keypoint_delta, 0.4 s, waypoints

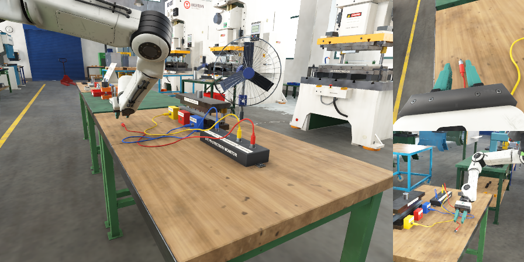R -333 232 1057, -36 61 70, 89 0 46, 34. Base. Camera 295, 0 28 96, 100 -1 0

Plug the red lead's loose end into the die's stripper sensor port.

R494542517508501505496501498 B500500500
